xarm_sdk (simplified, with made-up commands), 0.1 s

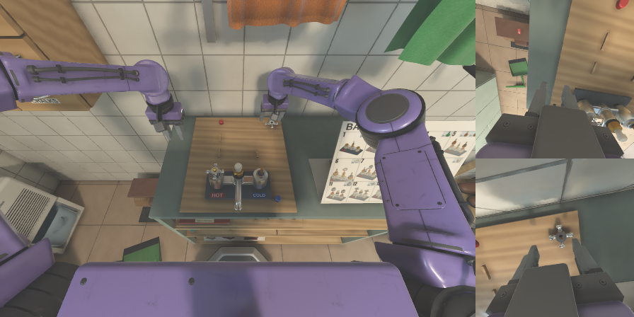R 686 -142 78, 21 0 -98, 1 -100 0, 67. L 515 212 163, 0 0 -100, 0 -100 0, 32. Base. Head 0 57. Camera 120 0 628, 54 0 -84, 0 -100 0
right.set_servo_cartesian([686.0, -141.7, 77.8, 179.9, -12.4, 0.7])
right.set_gripper_position(608)
left.set_servo_cartesian([515.0, 212.3, 163.0, -180.0, 0.0, -0.1])
left.set_gripper_position(289)
base.move(0.0, 0.0, 0.0)
head.move(0.0, 57.3)

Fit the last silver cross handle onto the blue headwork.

right.set_servo_cartesian([706.7, -157.2, 59.5, 180.0, -12.3, 0.6])
left.set_servo_cartesian([515.1, 212.6, 162.7, -180.0, 0.0, -0.1])
base.move(0.1, 0.0, 0.0)
